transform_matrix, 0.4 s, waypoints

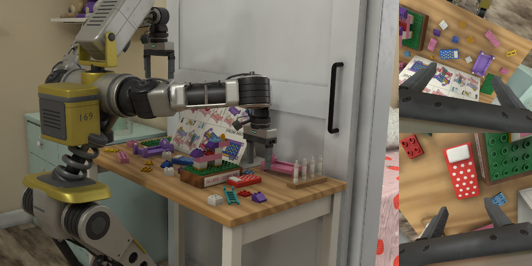R 414 -346 63, 1 0 -100, 20 98 0, 72. L 338 48 324, 0 0 -100, 0 100 0, 110. Base. Camera -848 -1238 498, 72 66 -21, 68 -74 1
right matrix: -0.980 0.199 0.006 0.414 0.199 0.980 -0.001 -0.346 -0.006 0.000 -1.000 0.063; gripper: 0.072
left matrix: -1.000 0.001 0.000 0.338 0.001 1.000 -0.001 0.048 0.000 -0.001 -1.000 0.324; gripper: 0.110
base: 0.000 0.000 0.000

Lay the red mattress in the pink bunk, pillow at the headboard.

right matrix: -0.981 0.191 0.001 0.400 0.191 0.981 0.000 -0.336 -0.001 0.001 -1.000 0.022
left matrix: -1.000 0.000 0.000 0.338 0.000 1.000 -0.001 0.048 0.000 -0.001 -1.000 0.323
